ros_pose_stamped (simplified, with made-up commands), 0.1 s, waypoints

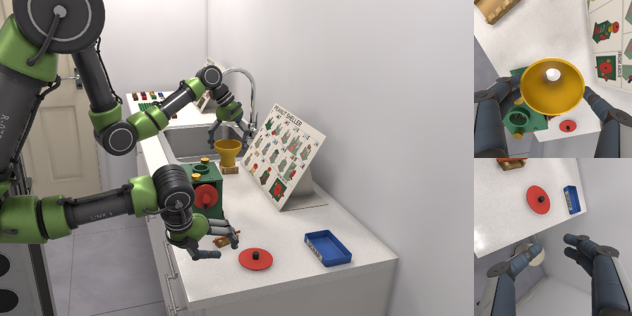R 358 -172 152, 75 14 -65, 66 -23 72, 33, tips 0 -26 145, 12 24 146, -12 24 146. L 525 301 214, -1 2 -100, 92 -40 -1, 88, tips 0 52 145, 12 -53 147, -12 -53 147. Base. Camera 115 -904 709, 32 86 -39, 94 -33 3
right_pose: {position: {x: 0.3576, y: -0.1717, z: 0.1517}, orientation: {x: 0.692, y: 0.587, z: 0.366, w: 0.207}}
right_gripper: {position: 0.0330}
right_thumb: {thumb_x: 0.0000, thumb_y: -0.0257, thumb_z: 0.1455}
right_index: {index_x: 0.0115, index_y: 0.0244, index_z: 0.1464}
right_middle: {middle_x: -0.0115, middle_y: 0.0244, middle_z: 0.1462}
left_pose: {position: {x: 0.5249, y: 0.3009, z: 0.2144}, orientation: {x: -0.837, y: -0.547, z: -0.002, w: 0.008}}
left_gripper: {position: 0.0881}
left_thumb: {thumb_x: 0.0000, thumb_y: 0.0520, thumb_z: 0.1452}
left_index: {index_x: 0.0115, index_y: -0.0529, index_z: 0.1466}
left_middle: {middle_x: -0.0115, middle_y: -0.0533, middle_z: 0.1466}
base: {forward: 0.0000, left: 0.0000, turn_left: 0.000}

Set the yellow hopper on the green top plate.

right_pose: {position: {x: 0.3575, y: -0.1721, z: 0.1524}, orientation: {x: 0.690, y: 0.588, z: 0.368, w: 0.205}}
right_thumb: {thumb_x: 0.0000, thumb_y: -0.0260, thumb_z: 0.1454}
right_index: {index_x: 0.0115, index_y: 0.0244, index_z: 0.1465}
right_middle: {middle_x: -0.0115, middle_y: 0.0242, middle_z: 0.1461}
left_pose: {position: {x: 0.4417, y: 0.2455, z: 0.2944}, orientation: {x: -0.867, y: -0.498, z: 0.003, w: 0.009}}
left_gripper: {position: 0.0743}
left_thumb: {thumb_x: 0.0000, thumb_y: 0.0224, thumb_z: 0.1423}
left_index: {index_x: 0.0115, index_y: -0.0269, index_z: 0.1456}
left_middle: {middle_x: -0.0115, middle_y: -0.0283, middle_z: 0.1457}
